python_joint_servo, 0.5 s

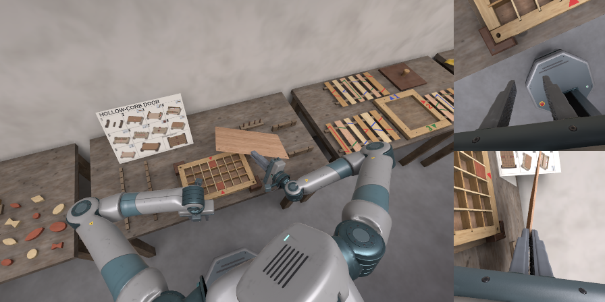R joints 68 57 -115 140 -32 -74 34, 562 -202 1011, 94 25 -25, 32 -28 90, 4. L joints 71 34 -89 140 73 -96 90, 373 121 949, 0 0 -100, -26 -97 0, 49. Torso joints 787. Base. Camera 110 108 1904, 49 -19 -85, -33 -94 2
right.servo_j([1.188, 0.994, -2.007, 2.445, -0.551, -1.296, 0.589])
right.gripper.move(0.004)
left.servo_j([1.245, 0.599, -1.546, 2.445, 1.271, -1.676, 1.562])
left.gripper.move(0.049)
torso.move(0.787)
base.move(0.000, 0.000, 0.000)

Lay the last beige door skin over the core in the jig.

right.servo_j([0.935, 0.677, -2.145, 2.305, -1.018, -1.456, 0.356])
right.gripper.move(0.000)
left.servo_j([1.244, 0.600, -1.546, 2.445, 1.269, -1.676, 1.562])
